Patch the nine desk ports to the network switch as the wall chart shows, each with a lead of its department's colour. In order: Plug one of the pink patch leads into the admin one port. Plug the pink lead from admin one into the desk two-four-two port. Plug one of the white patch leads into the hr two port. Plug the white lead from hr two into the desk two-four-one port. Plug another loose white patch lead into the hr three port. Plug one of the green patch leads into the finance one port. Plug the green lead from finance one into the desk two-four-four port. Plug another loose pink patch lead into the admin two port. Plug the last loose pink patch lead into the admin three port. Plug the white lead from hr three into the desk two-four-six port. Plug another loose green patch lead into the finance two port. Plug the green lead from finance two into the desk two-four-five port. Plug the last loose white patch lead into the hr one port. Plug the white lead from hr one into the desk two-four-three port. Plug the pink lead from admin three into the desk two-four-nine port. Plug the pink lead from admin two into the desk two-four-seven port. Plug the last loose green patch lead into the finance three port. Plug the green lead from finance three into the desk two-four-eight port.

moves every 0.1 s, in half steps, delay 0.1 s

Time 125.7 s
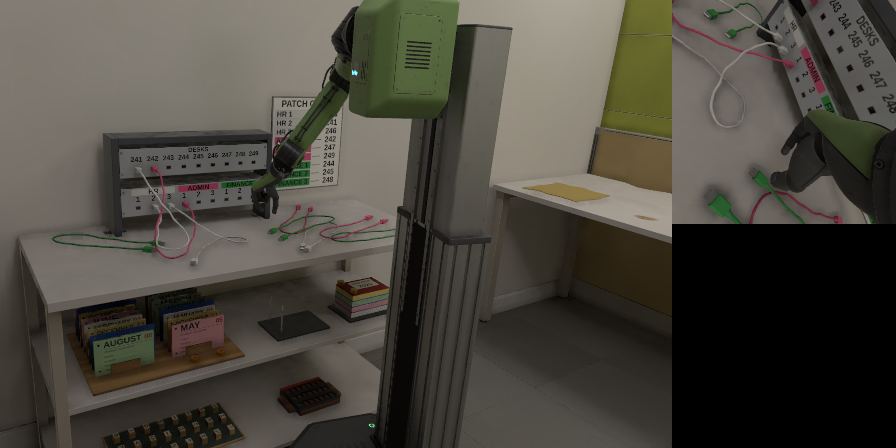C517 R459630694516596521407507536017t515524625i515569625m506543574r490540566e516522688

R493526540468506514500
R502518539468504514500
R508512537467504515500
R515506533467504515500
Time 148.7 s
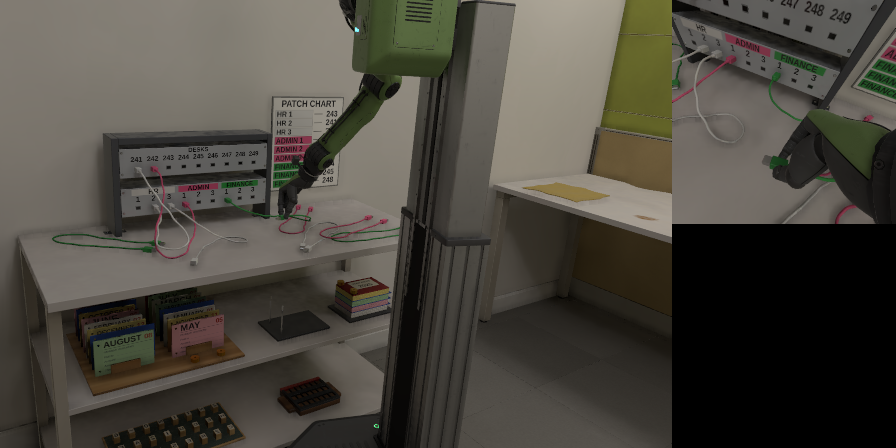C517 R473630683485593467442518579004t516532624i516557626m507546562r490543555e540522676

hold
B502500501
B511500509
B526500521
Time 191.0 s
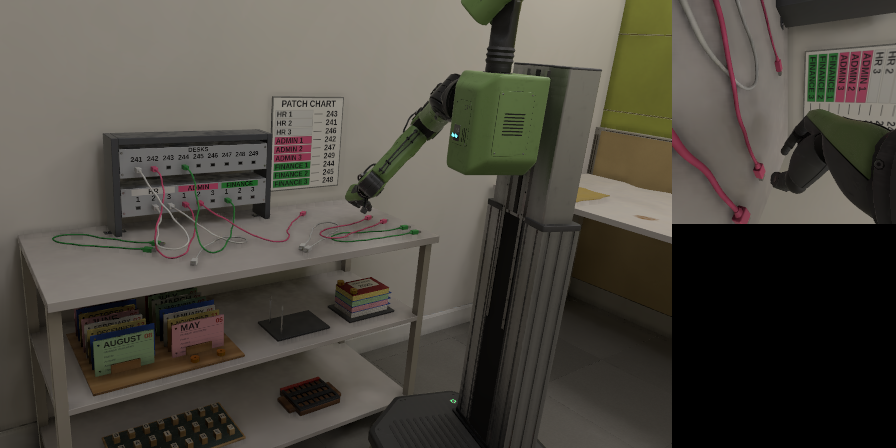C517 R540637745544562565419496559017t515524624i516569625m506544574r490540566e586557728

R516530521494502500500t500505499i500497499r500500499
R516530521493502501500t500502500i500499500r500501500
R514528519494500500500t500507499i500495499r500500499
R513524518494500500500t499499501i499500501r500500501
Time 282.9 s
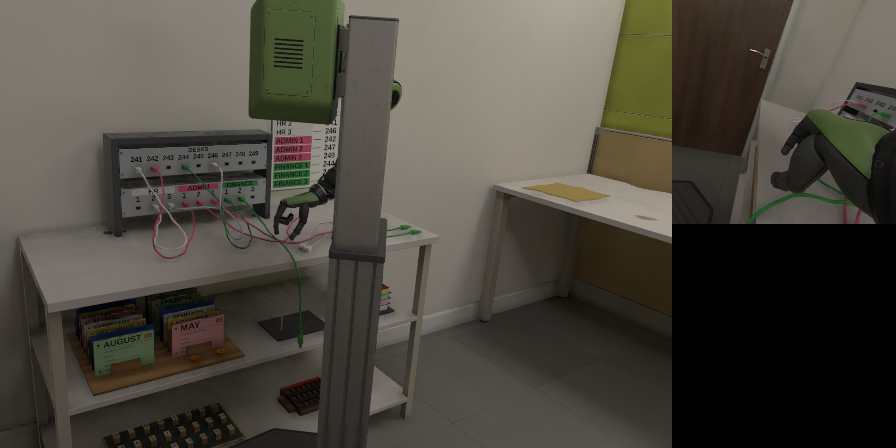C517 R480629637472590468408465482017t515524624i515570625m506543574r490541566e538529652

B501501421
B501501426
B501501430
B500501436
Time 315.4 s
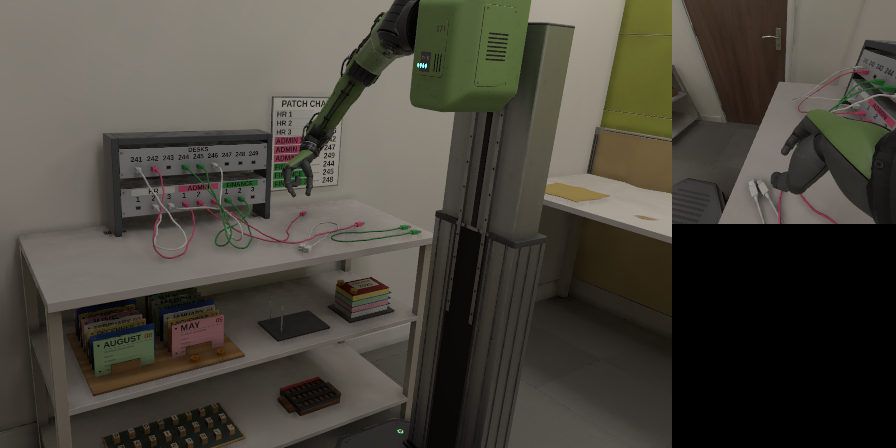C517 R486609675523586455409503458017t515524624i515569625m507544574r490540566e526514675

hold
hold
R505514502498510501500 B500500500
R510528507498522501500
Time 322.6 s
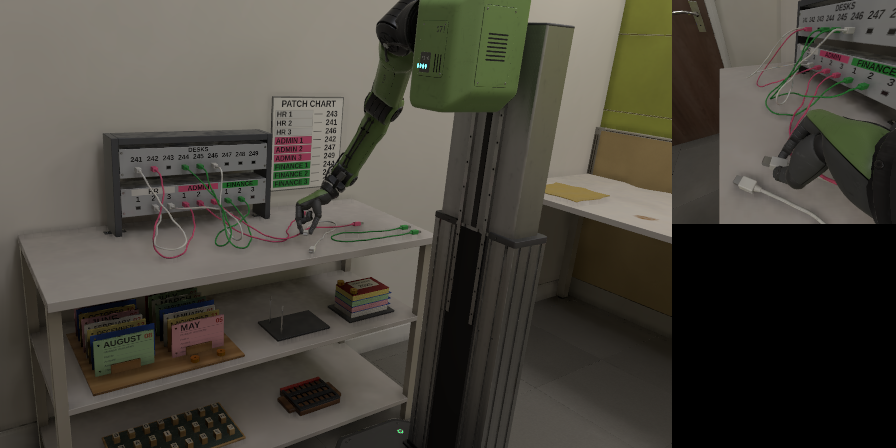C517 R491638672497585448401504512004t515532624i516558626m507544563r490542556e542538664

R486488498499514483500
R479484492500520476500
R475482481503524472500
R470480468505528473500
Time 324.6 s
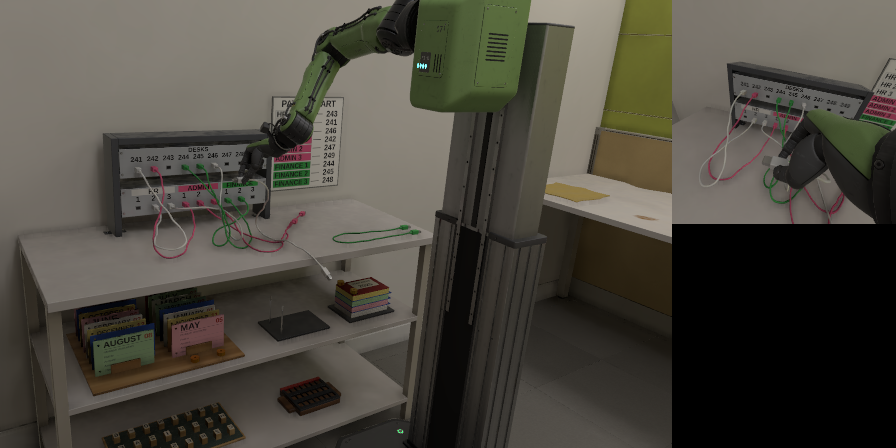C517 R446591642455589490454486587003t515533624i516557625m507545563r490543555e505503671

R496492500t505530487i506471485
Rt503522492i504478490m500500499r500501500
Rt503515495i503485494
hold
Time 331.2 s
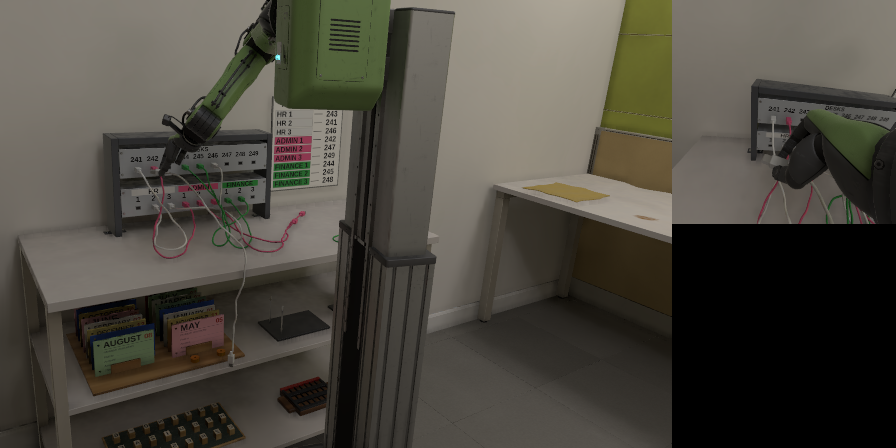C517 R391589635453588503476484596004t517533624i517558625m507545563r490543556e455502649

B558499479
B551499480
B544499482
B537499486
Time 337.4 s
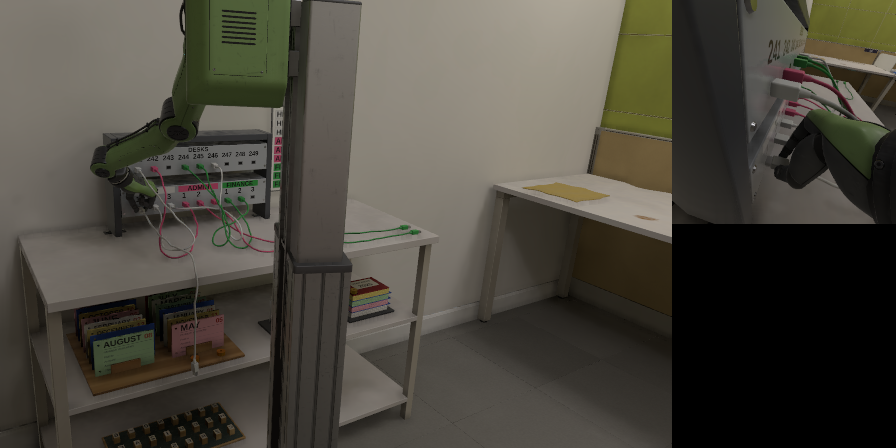C517 R367627669482591538586496550003t514534623i516558626m507545563r490543556e412550609

R491498508497498500500
R486498514
R481498518497498503500
R480500519496498504500
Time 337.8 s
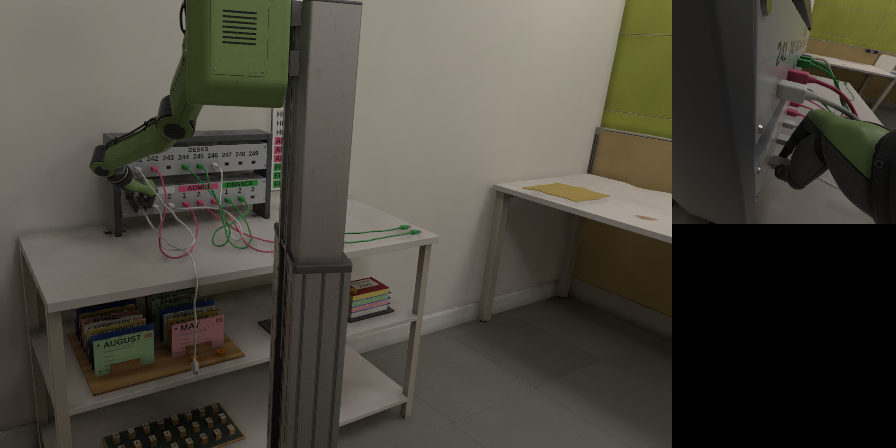C517 R366627670482591537586497551002t513535623i516559626m507545563r490543556e410550609

R477500522497496506500
R474500525497494506500t507530486
hold
hold
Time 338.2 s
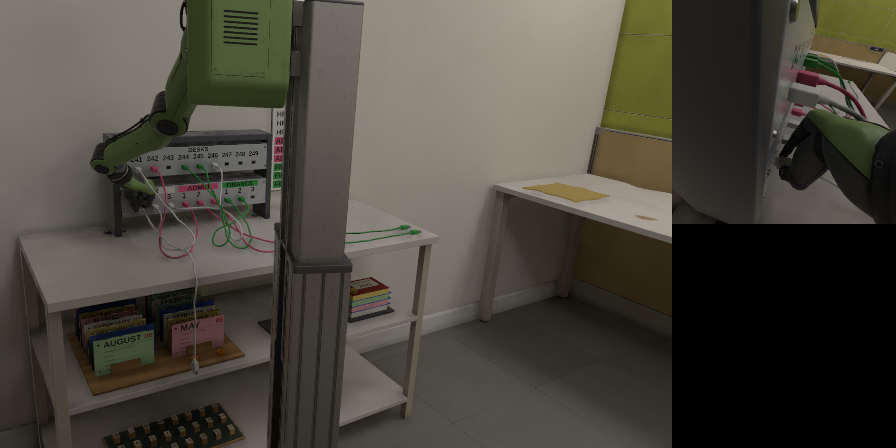C517 R365627672480592534585499552001t506537621i515560626m507545563r490543556e406548609

hold
R491500505503500503500
R497500500504500502500
R499500501503500500500
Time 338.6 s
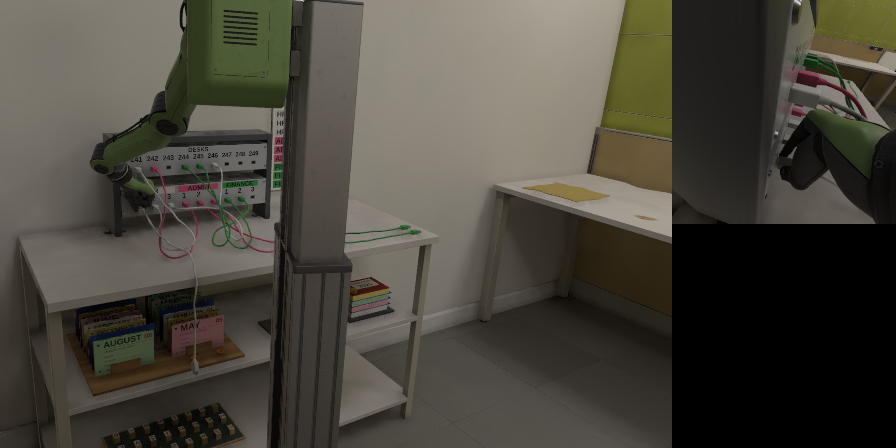C517 R365627671480591535586499551001t507537621i516560626m507545563r490543556e406548609

R499500501
hold
hold
R499502501500500500500
hold
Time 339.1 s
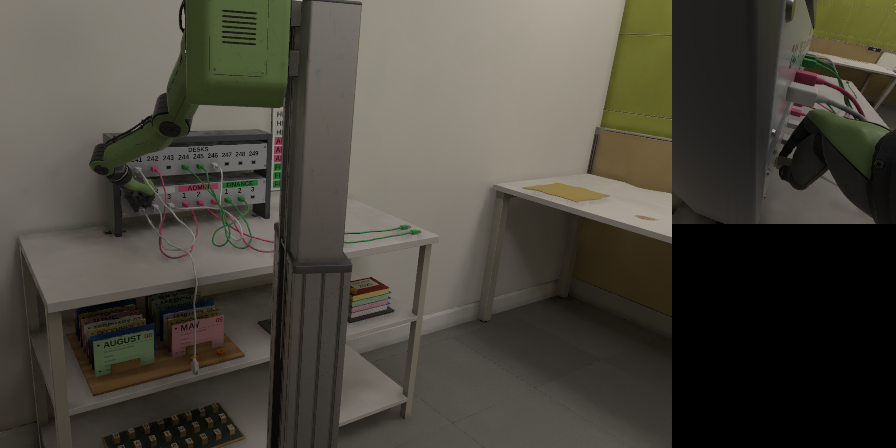C517 R365627671481591536586498551001t508537622i516560626m507545563r490543556e407548609

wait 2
Rt508525490i505469485
Rt503511496i502486495
Rt500499500i500501500
Rt500498500i499502500
Rt501497500i500502499
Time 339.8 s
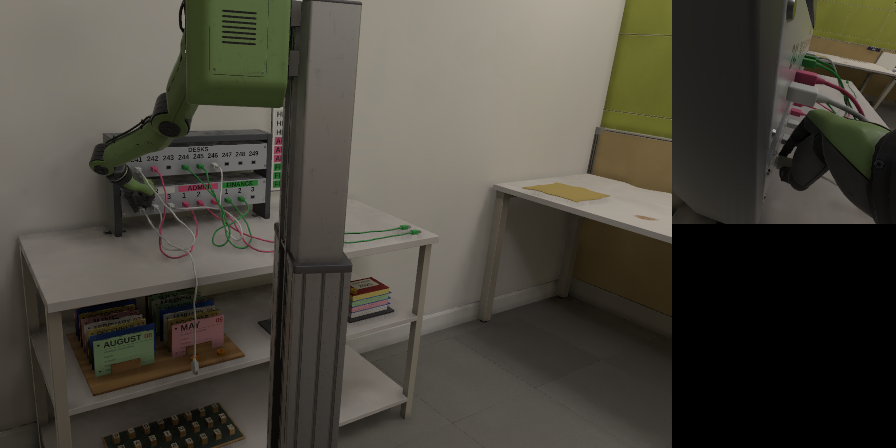C517 R365627671481591536586498551003t507535622i516562626m507545563r490543556e407548609

Rt501496500i500503499
Rt503495501i499504499m500498503r500499504
Rt505495502i499503500m500499506r500498506
Rt505497502i499501500r500498507
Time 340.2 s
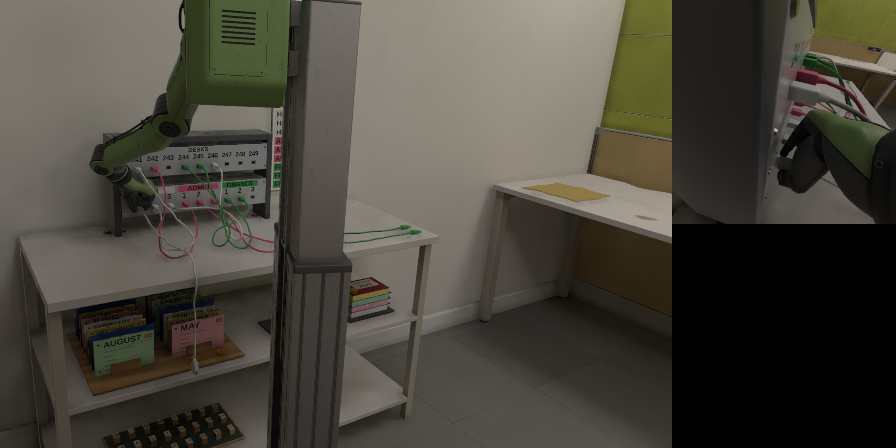C517 R365627671481591536586498551010t510530623i515566625m507544566r490542560e407548609

Rt504499501m499500504r500499505
Rt503500501i500499500r500499504
Rm500500502
Rm500500502
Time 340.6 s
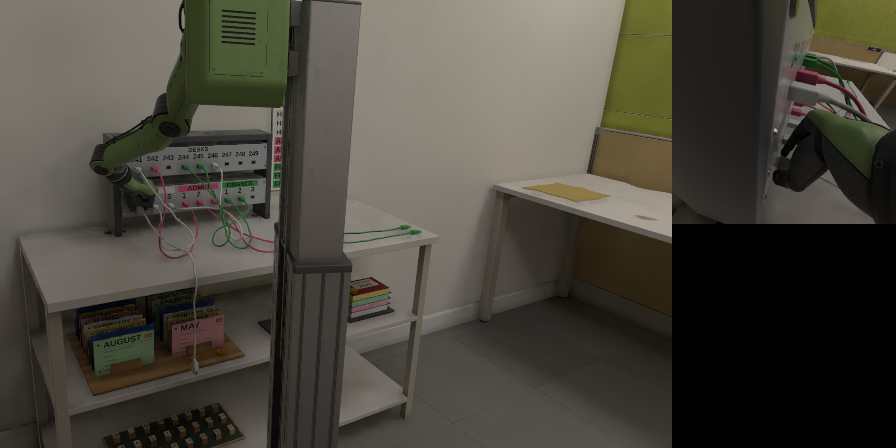C517 R365627671481591536586498551012t515528624i515566625m506544570r490540566e407548609

Rm500500502
R506500489503500500500m500500502
R515500478504500499500m500500502
R522500468506500497500m500500502
R522500468504502499500m500500502
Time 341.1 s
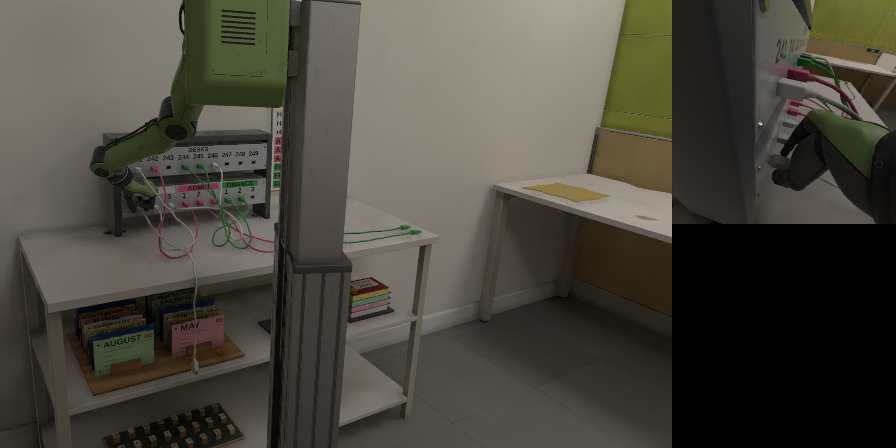C517 R367627669481591538586496551011t515528624i515566625m506543572r490540566e411550609

R515502478503502500500
R507502490
R500500497
hold
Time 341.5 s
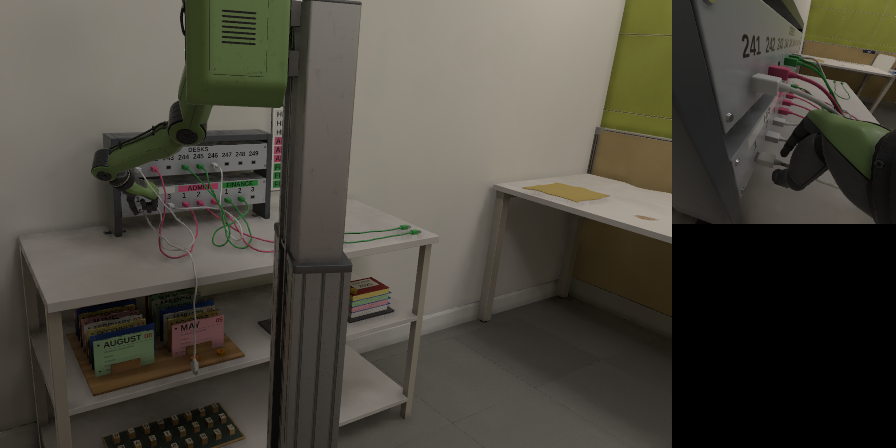C517 R369627665482590540586495550011t515528624i515566625m507543574r490540566e416552610

Rt500503500i500498500
Rt500505500i500495500
Rt500505500
Rt500505500i500495500
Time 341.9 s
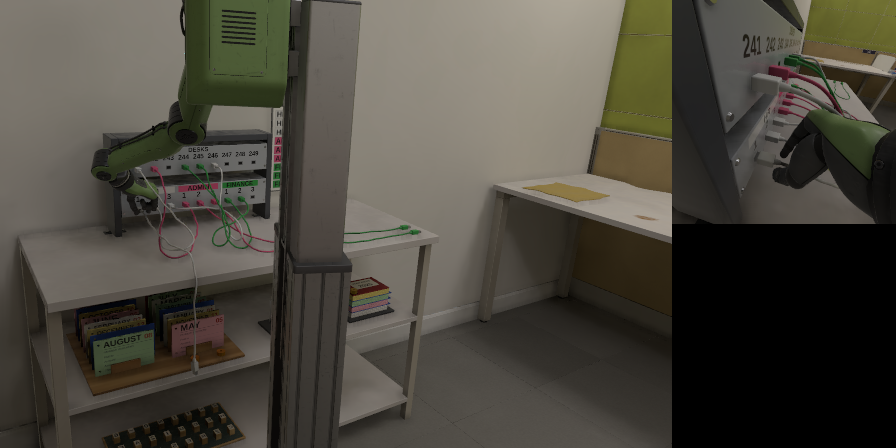C517 R369627665482590540586495550005t515532624i515562625m507543574r490540566e416552610

Rt500504500i501495500
Rt500504500i501495500
Rt500505500i501495500
R500500500t500505500i500495500
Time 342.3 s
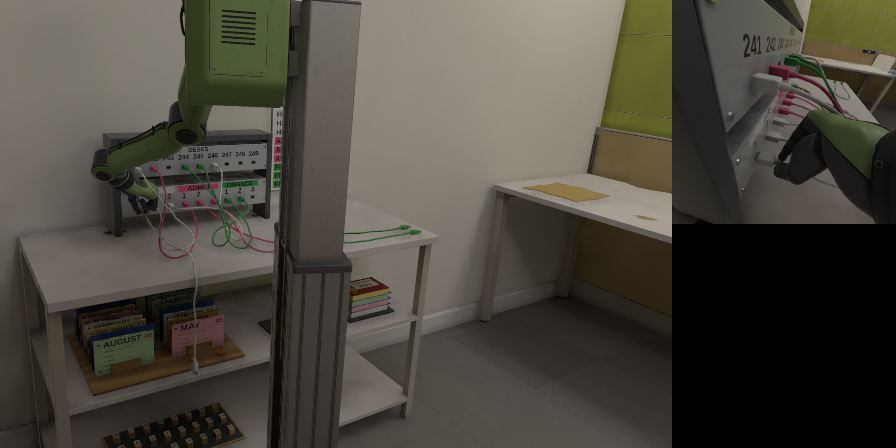C517 R369628665482590540586495550000t515537625i516557626m507543574r490540566e416552610

Rt500501499i500498499
Rt501510497i502490497m500500499r500500499
Rt502517494i503483494m500500497r500500497
Rt502520493i503480492
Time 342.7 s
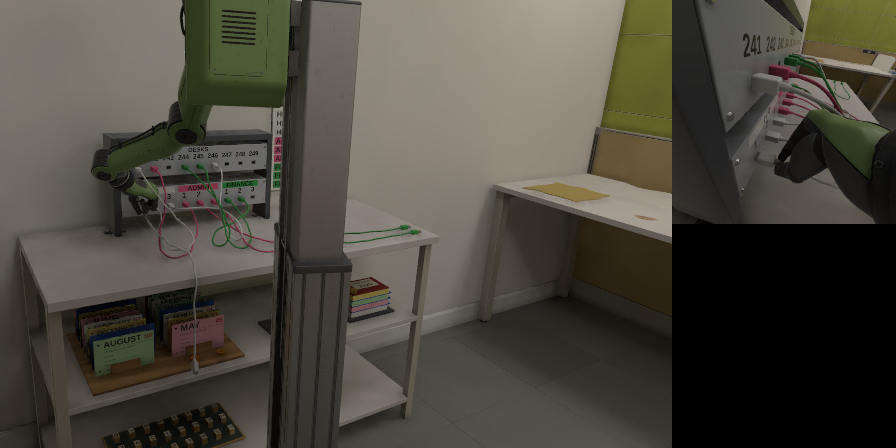C517 R369628665482590540586495550000t515538624i517556626m507543573r490540565e416552610

Rm500500497r500500497
Rm500500497r500500497
Ri495482492m500500497
Rm500500497r500500497
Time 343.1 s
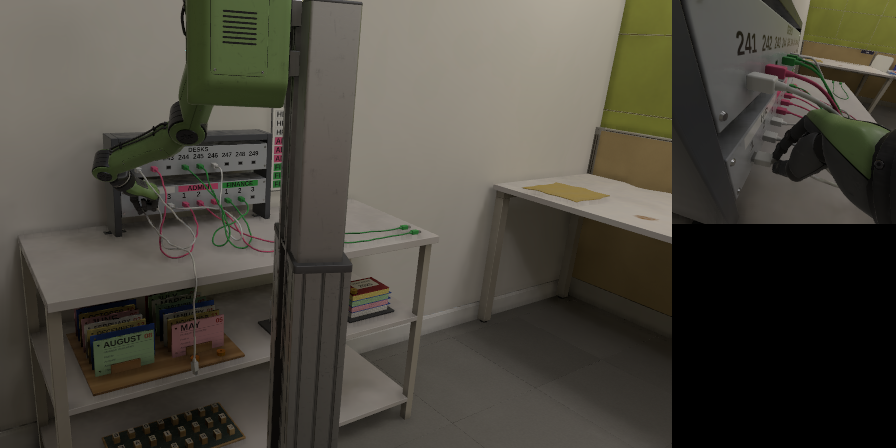C517 R370628664483590540587495549000t518538625i526553626m507543569r490540561e416552609

Ri492484493m500500497
Rm500500497r500501497
hold
Ri504481492m500501497
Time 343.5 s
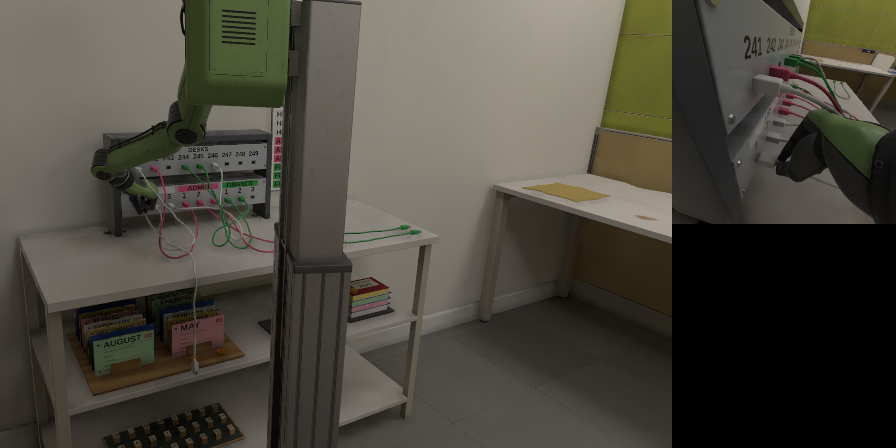C517 R369627665482590540587495550000t513539624i516555626m507544565r490541558e416552610

Rr500501499
R499502501
R493502504
R490500507497498500500r500501499
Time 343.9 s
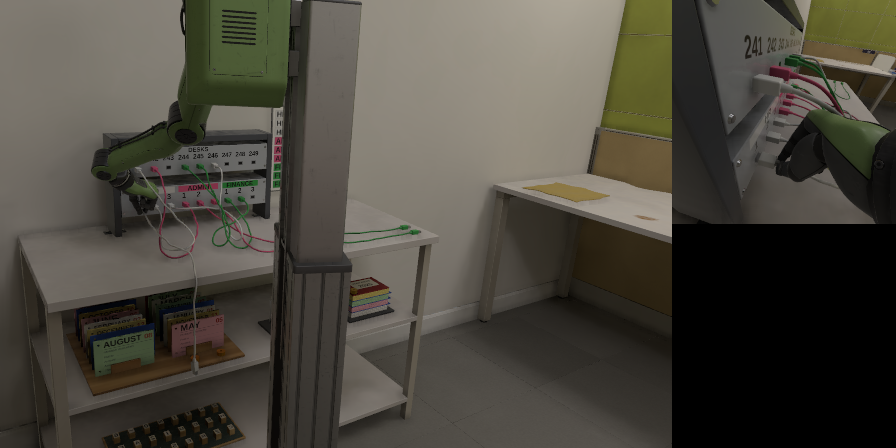C517 R369627665482590540587495550000t513539625i516555626m507545563r490542557e415552609

R486500511
R484500515
R481500518497498503500
hold
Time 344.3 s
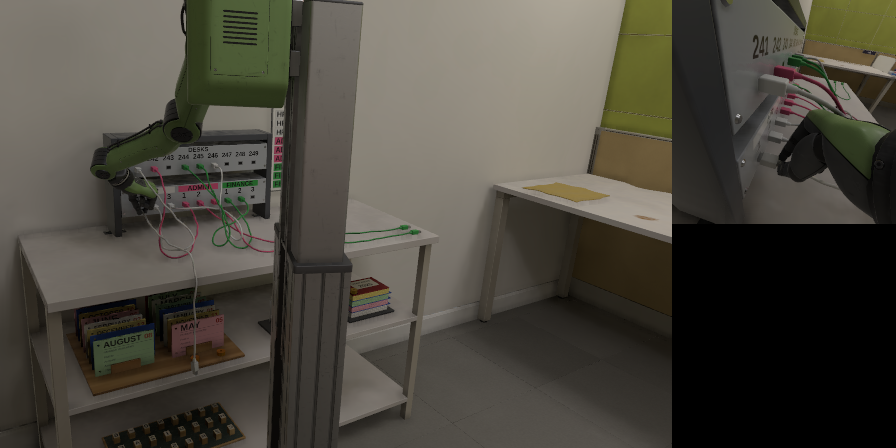C517 R368627666483591538586495550000t510539624i516556626m507545563r490543556e413551609

hold
R484498515500498503500
hold
R484498515
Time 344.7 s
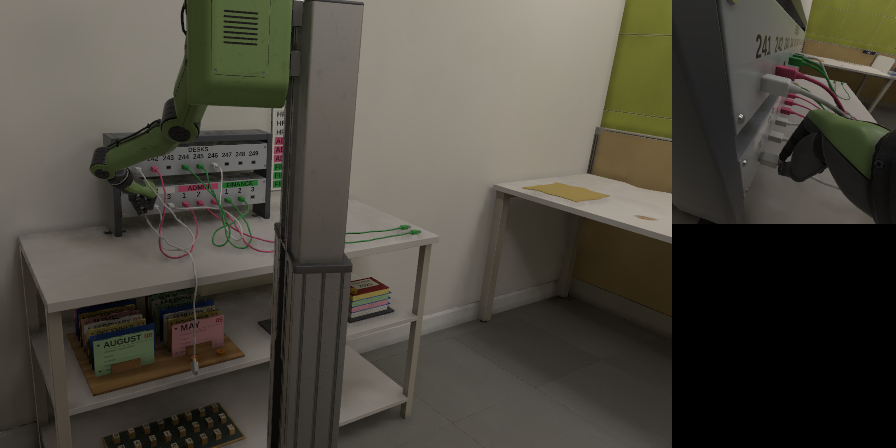C517 R368628666483591538587495550000t510540624i516556626m507545563r490543556e412551609

R481496518
R478494521
R477494522
hold
hold
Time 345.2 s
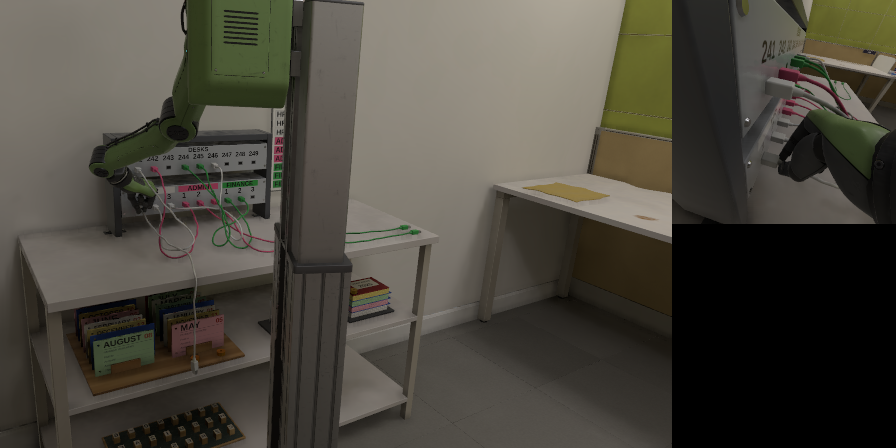C517 R367627667483591537587496550000t510541624i516557626m507545563r490543556e411550609

R487498518
hold
R487498518
hold
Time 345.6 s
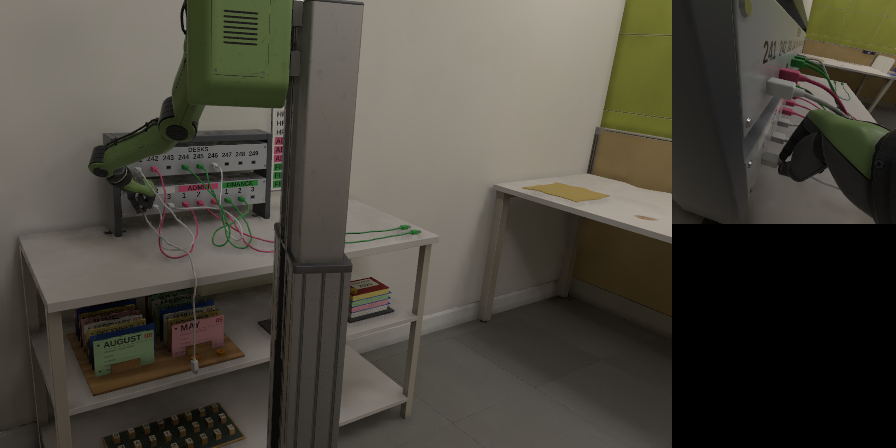C517 R367627667483591537587496550000t510541624i516557626m507545563r490543556e411550609

hold
R498502507503498503500t507514495i504481493r500500501
R507506496506498503500t506507498i502488496m500500502r500499504
R509506495t505492500i499505499m500499508r500499505
Rt502488500i497510499m500500506r500497507
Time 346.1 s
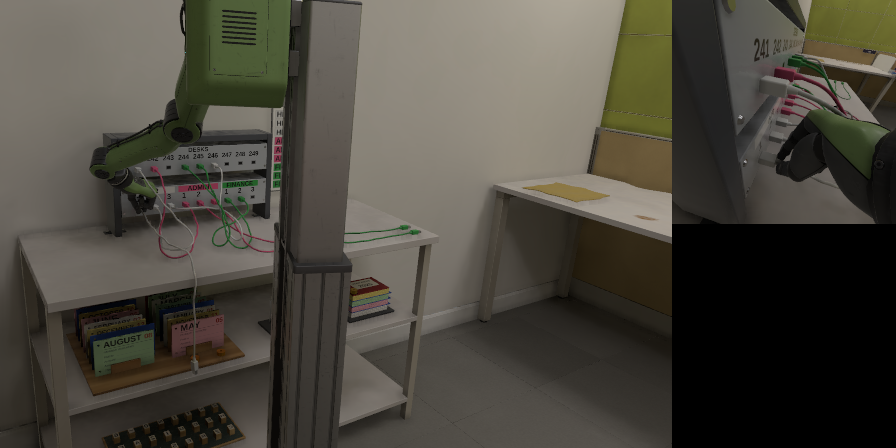C517 R368627666482590539586496550000t513539624i518556626m507544564r490542558e414551609

Rt502487500i497511499m500500505r500498507
Rt501492500i499507500r500499505
Rt500497500m500500502
R500498497t500497500i500503500m500500502
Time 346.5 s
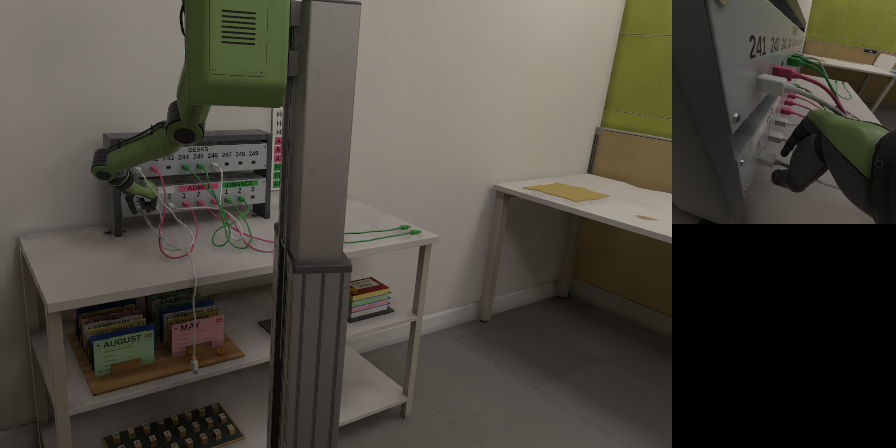C517 R368627666482590540586495550014t515527624i515567625m507544571r490540566e415552610

R502488487501500499500m499500502
R501476472503500497500
R483468450500500500500m500500502
R463466433496498501500
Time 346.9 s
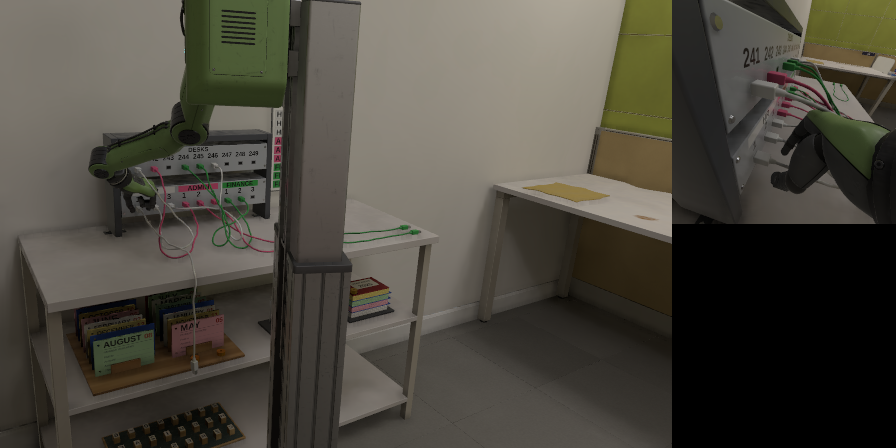C517 R368624662483590541586494550017t515524624i515569625m506544573r490540566e418552610

R455472424489488497500
R460482430483476488500
R481494446482464481500
R499502462484454477500
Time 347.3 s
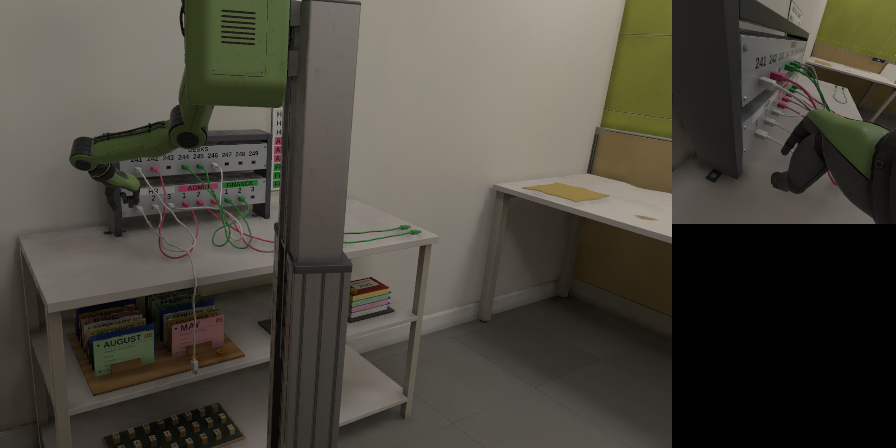C517 R360619647483594530579495561018t515524624i515570625m507544574r490540566e417554608

R511506471486450477500
R512506472488450479500
R511506471489450480500
R511506471489448480500
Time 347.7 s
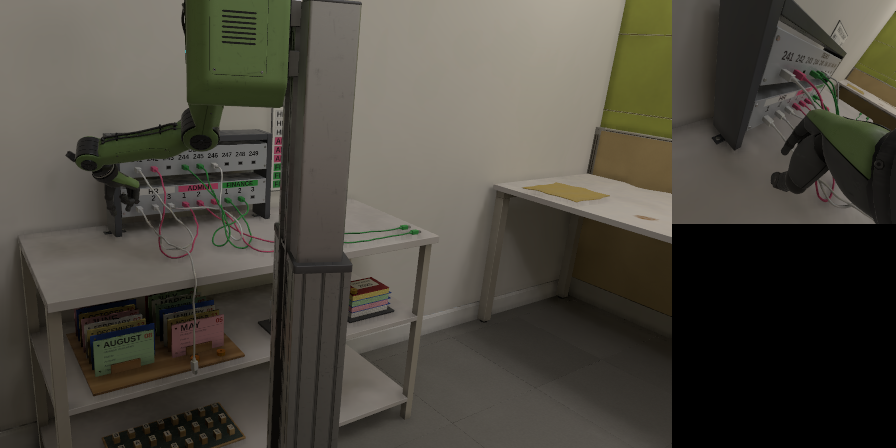C517 R363621639491599514547492588018t515524624i515570625m507544574r490540566e426555610

R511506471489446483500
R512506472492446486500
R510506473493446487500
R509506472493446487500
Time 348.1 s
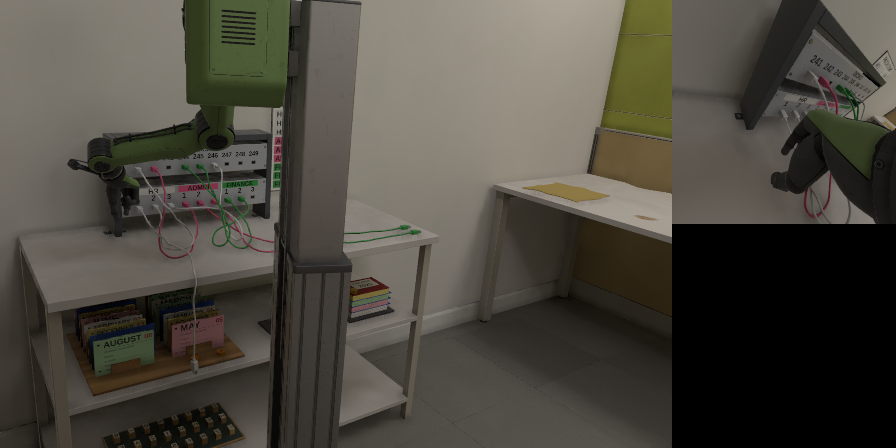C517 R365622633498600507514493599018t515524624i515570625m507544574r490540566e433555612

R509506472495446489500
R511506471496446490500
R511506471496446490500
R512508469497446491500
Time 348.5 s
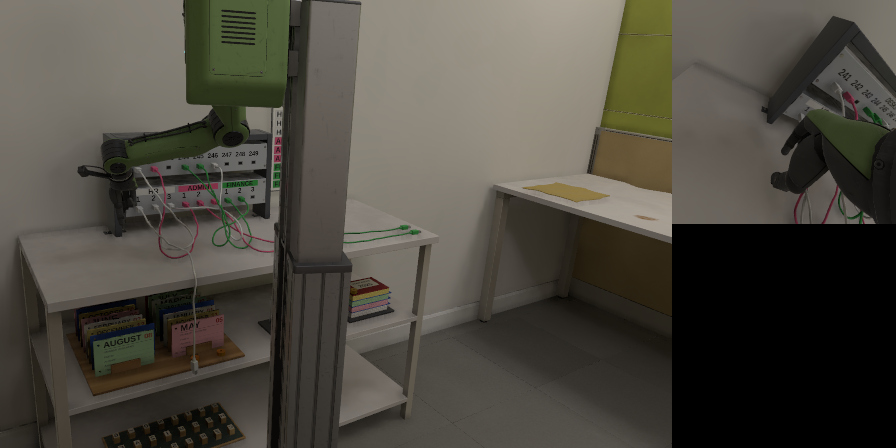C517 R367623627505600504474497596018t515524624i515570625m507544574r490540566e441553615

R512506469499444493500
R511506468497444494500
R511506468499444496500
R512506466499446496500
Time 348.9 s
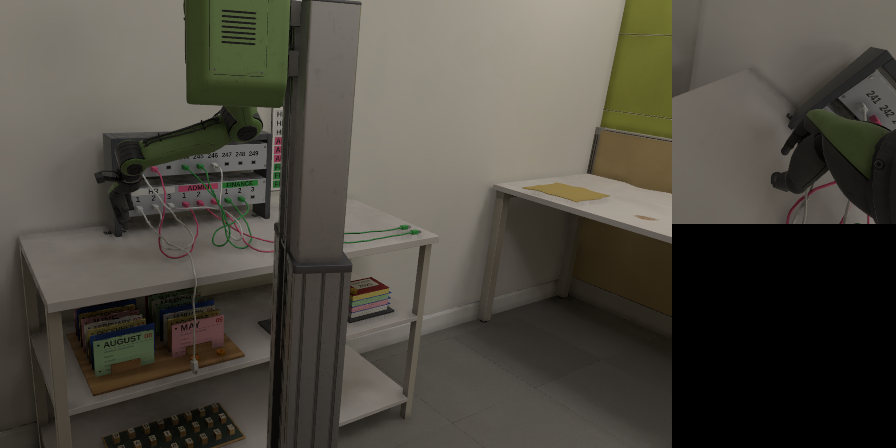C517 R370624620508599506433501575018t515524624i515570625m507544574r490540566e450549619

R515506466500444497500
R515508466501444499500
R516508465501444499500
R515506464501444501500
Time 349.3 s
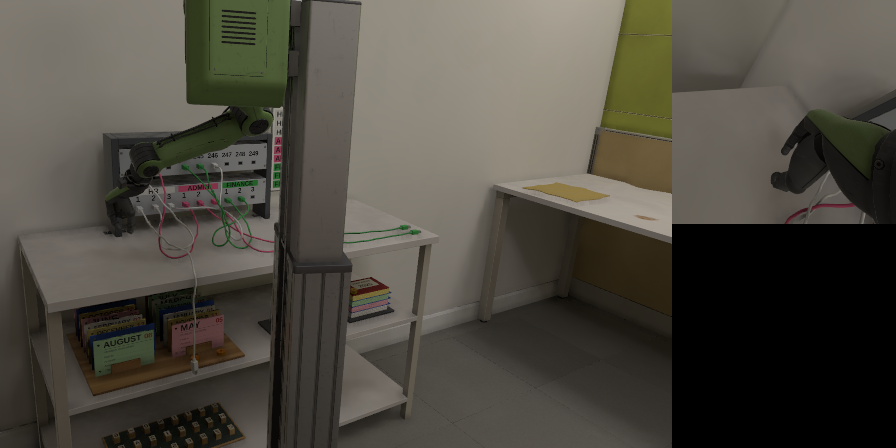C517 R373625614507599510409502542018t515524624i515570625m507544574r490540566e455545622

R516506462503446503500
R519508462504446504500
R521508461504444507500
R521508461504444510500
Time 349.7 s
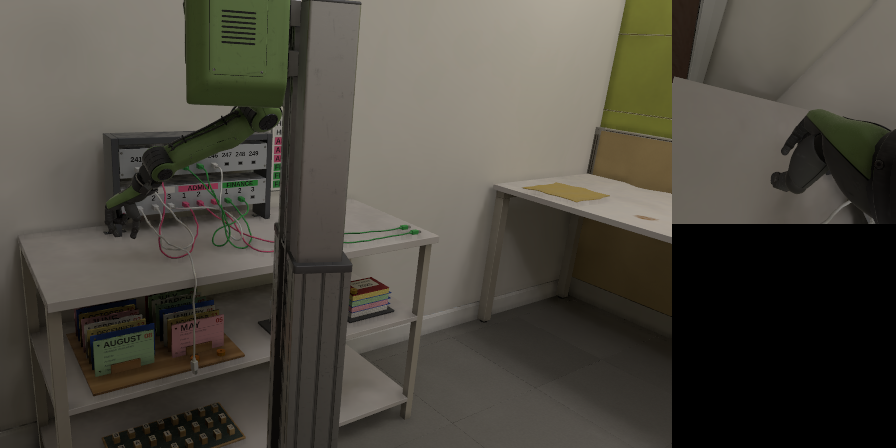C517 R375626607501599514400500507018t515524624i515570625m507544574r490540566e459543623

R522508459504446513500
R524508458505448514500
R525508457507448519500
R526510455509450521500
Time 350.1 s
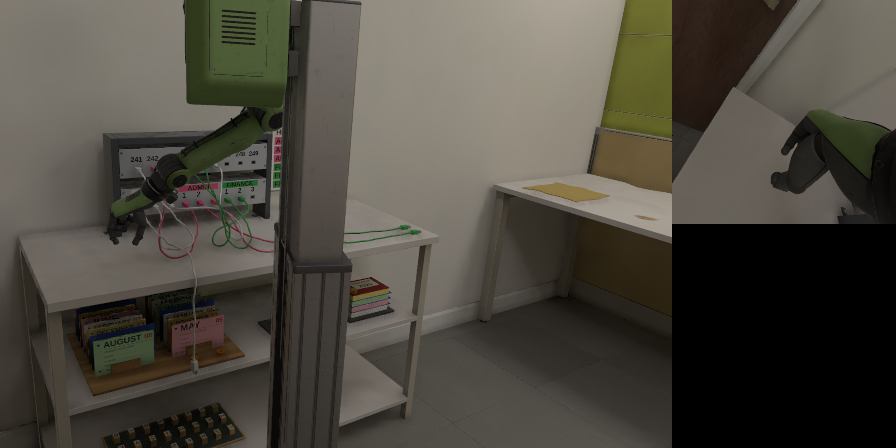C517 R379628598485598515406491468018t515524624i515570625m507544574r490540566e465542622

R529510453512452527500
R529510450513456531500
R529512447516462534500
R532512444519466537500
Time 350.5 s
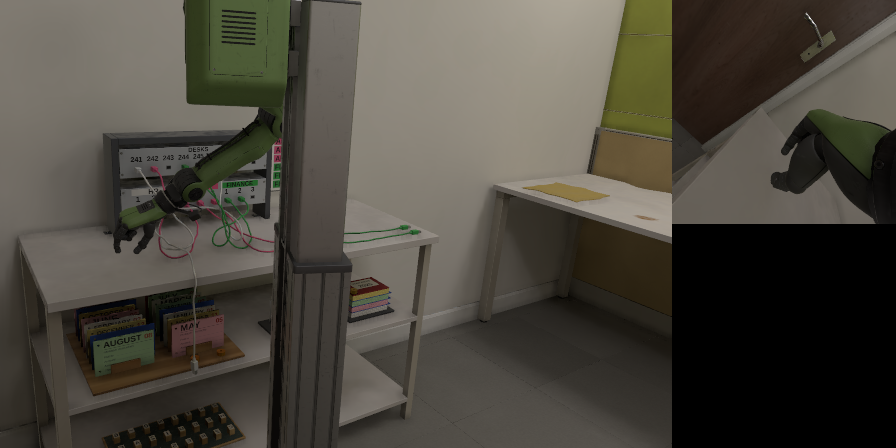C517 R384630588460590515425478438018t515524624i515570625m507544574r490540566e473545616

R532512444523472539500
R532512444525480537500
R525510448523486533500
R521508458521492524500
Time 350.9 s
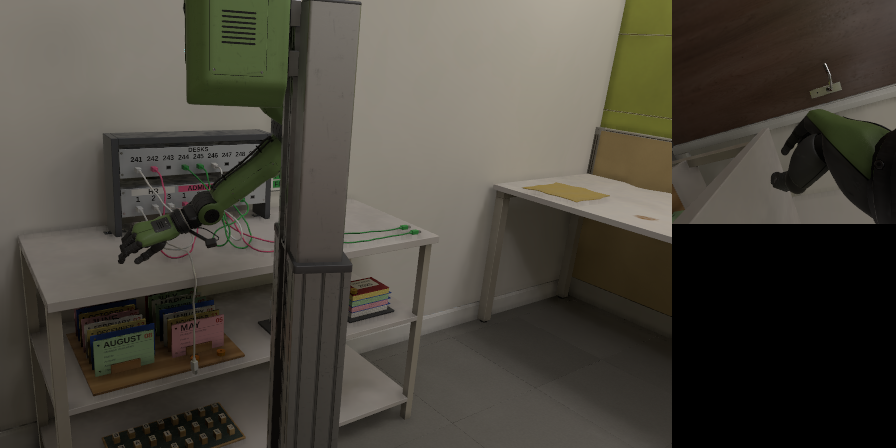C517 R389633576435573520445472422018t515524624i515570625m507544574r490540566e482551601

R512504475512496513500
hold
hold
R500498503500500500500
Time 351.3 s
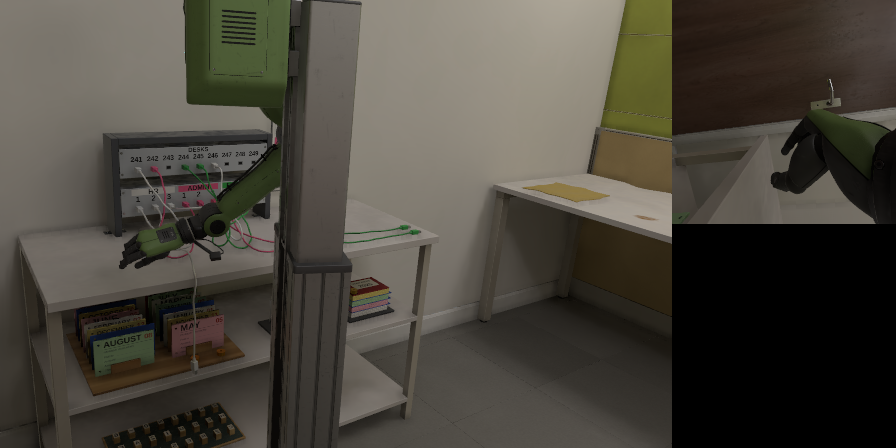C517 R391633571428565524449473418018t515524624i515570625m507544574r490540566e486554593

hold
R501500499501500501500
R504502490506500506500
R507504482510498510500
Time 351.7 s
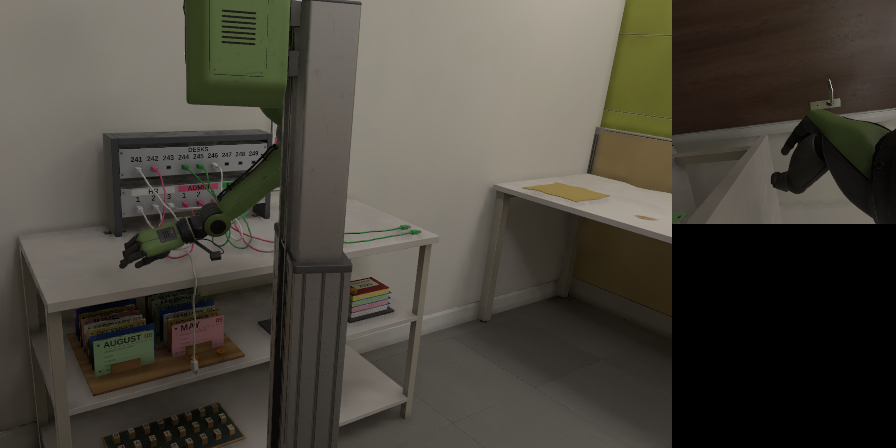C517 R391633571427564524450474418018t515524624i515570625m507544574r490540566e486553593

R506502483
hold
R500498500500500500500
hold
